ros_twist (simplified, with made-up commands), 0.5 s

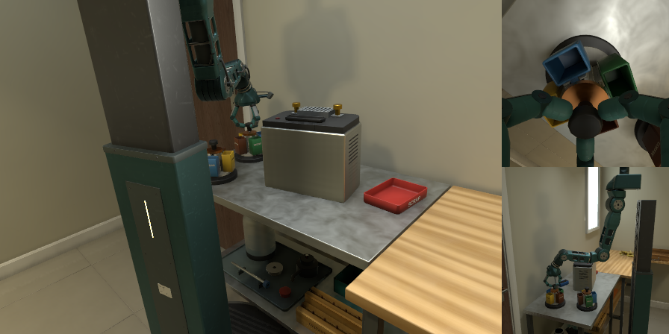R 474 127 125, 0 0 -100, -100 -6 0, 29, tips 0 -23 136, 19 11 136, -20 12 136. Base. Camera -628 -611 470, 77 52 -36, 53 -84 -9

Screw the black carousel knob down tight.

twist: {linear: {x: -0.001, y: 0.001, z: 0.000}, angular: {x: 0.00, y: 0.01, z: -1.96}}
gripper: {position: 0.012}
thumb: {thumb_x: 0.000, thumb_y: 0.008, thumb_z: -0.002}
index: {index_x: -0.010, index_y: -0.006, index_z: -0.004}
middle: {middle_x: 0.010, middle_y: -0.006, middle_z: -0.005}
cmd_vel: {linear: {x: 0.000, y: 0.000}, angular: {z: 0.000}}
